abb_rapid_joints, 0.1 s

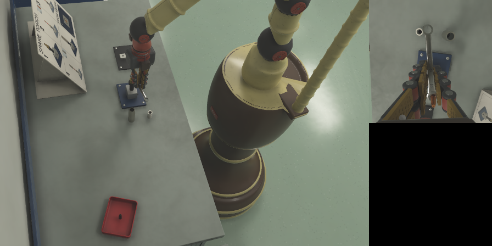R joints 14 4 33 100 0 43 -105, 509 -118 152, -1 1 -100, 100 1 -1, 11. Torso joints 251. Base. Camera 932 759 1432, -33 -43 -84, -90 42 14
MoveAbsJ [14.1,3.7,33.4,100.4,0.4,42.8,-105.2], vmax, fine, tool0;
g_MoveTo 10.8;
Set_torso [250.9];
Set_base [0.0,0.0,0.0];

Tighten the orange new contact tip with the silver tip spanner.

MoveAbsJ [14.0,4.3,33.2,99.7,0.4,43.1,-100.1], vmax, fine, tool0;
g_MoveTo 0.0;
Set_base [-0.1,0.0,0.0];
